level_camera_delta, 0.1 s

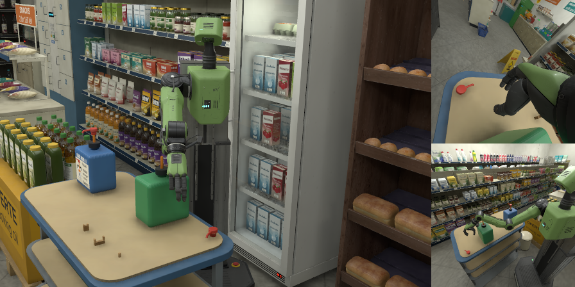R -100 647 1523, 4 100 -3, 3 -3 -100, 46, tips 15 16 124, 24 77 125, 6 78 125, -10 40 66. Base. Camera 801, 1 29 96, 100 -2 0

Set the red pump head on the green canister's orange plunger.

R503503499500498501500t500500500i500500500m500499500r500500500 B500500500
